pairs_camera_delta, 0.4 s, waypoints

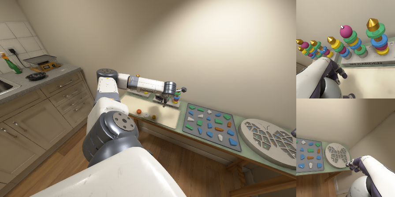R 365 54 225, 0 77 64, 89 -29 35, 96, tips 15 -12 123, 21 106 124, 4 106 125, -13 107 122, -28 104 102. L 109 35 732, 0 77 64, 19 63 -75, 24, tips 15 -20 124, 15 -75 126, 6 -44 74, -10 -40 66, -22 -39 60. Base. Head 63 40. Camera 609, 0 -77 -64

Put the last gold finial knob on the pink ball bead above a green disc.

R: position x=+0 y=+0 z=+0 | L: position x=-64 y=+74 z=-3 rotation rx=-0.1 ry=-11.7 rz=-9.6 grip=+1 thumb thumb_x=+0 thumb_y=+0 thumb_z=+0 index index_x=+0 index_y=+0 index_z=+0 middle middle_x=+0 middle_y=+0 middle_z=+0 ring ring_x=+0 ring_y=+0 ring_z=+0 little little_x=+0 little_y=+0 little_z=+0 | base forward=+0 left=+0 turn_left=+0.0 | head pan=-0.1 tilt=+0.0
